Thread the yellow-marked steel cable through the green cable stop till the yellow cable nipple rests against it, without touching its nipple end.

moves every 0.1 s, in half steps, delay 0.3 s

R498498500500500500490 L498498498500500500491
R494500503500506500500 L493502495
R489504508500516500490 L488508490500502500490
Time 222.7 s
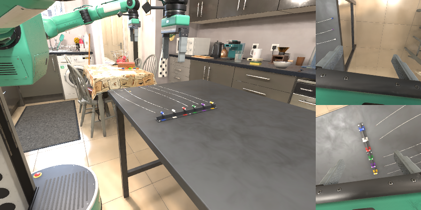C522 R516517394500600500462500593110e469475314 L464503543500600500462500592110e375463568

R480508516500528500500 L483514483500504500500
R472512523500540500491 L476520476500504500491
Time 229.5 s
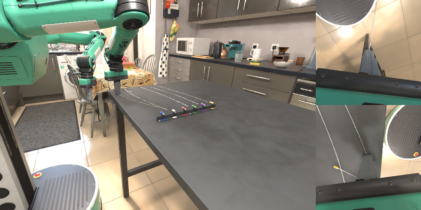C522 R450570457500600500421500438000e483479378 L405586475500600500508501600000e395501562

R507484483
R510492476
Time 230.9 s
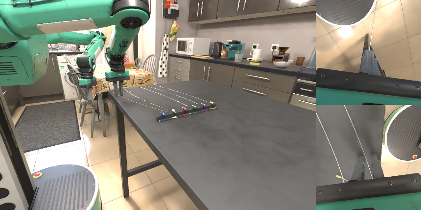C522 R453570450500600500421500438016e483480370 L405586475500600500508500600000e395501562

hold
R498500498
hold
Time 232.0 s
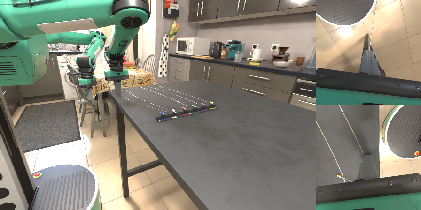C522 R452569451500600500416500445000e483480371 L405586475500600500508500600000e395501562

hold
hold
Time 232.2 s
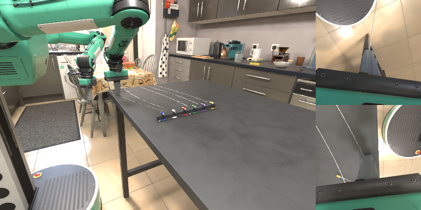C522 R451570451500600500416500445011e483480371 L405586475500600500508501600000e395501562

hold
hold
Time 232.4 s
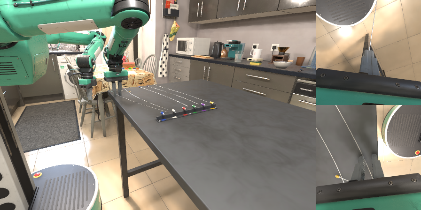C522 R451570451500600500416500445016e483480371 L405586475500600500508500600000e395501562

R502500502
R505502503
R502502502
R500502500
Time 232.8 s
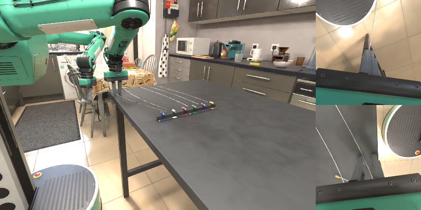C522 R452570451500600500416500445016e483480371 L405586475500600500508500600000e395501562

R500502498502500498484
hold
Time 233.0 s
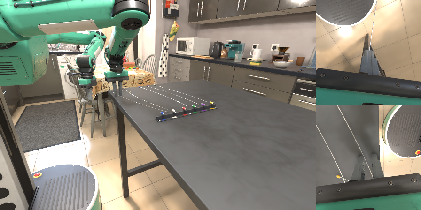C522 R452570452500600500416500445016e483480371 L405586475500600500508500600000e395501562

hold
hold
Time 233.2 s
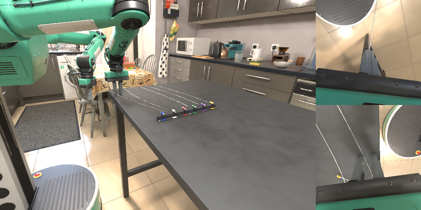C522 R452570452501600501416501445016e483480371 L405586475500600500508500600000e395501562

hold
R498502498
